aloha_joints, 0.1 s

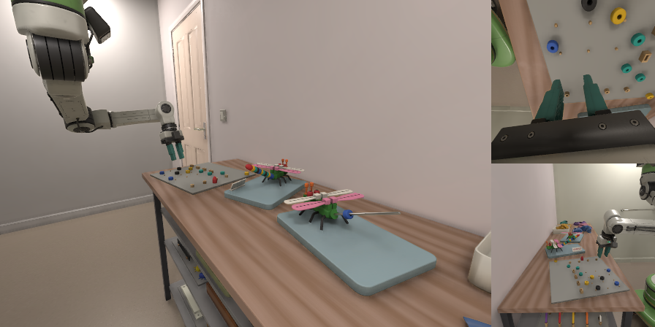R joints -79 64 89 97 -81 -88 71, 737 131 118, 1 -31 -95, 100 4 0, 33. Torso joints 517. Base. Camera 153 -771 325, 75 62 -23, 64 -77 -1
[-1.386, 1.111, 1.549, 1.698, -1.413, -1.544, 1.235, 0.36, 0.517, 0.000, 0.000, 0.000]

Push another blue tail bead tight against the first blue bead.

[-1.495, 1.026, 1.587, 1.652, -1.454, -1.520, 1.391, 0.36, 0.517, 0.000, 0.000, 0.000]
